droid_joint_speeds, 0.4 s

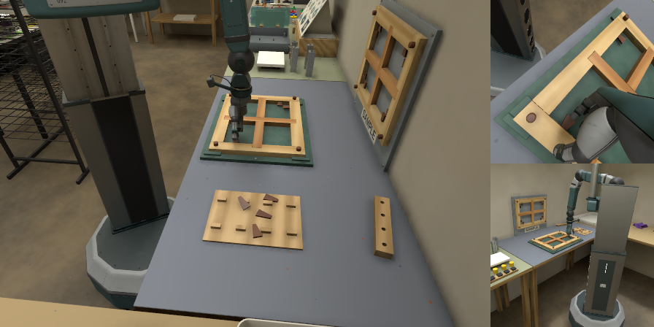R joints -61 76 96 8 -88, 287 343 849, 52 -31 -80, -69 41 -60, 30, tips 15 17 124, 14 81 126, 6 44 74. Torso joints 900. Base. Camera 1019 25 1366, -71 34 -62, 43 90 1

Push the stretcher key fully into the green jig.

[-0.08, -0.02, 0.02, 0.00, 0.02, 0.79, 0.000, 0.000, 0.000, 0.002, -0.007, -0.003, 0.000, 0.000, 0.000, 0.000, 0.000, 0.000, 0.000]
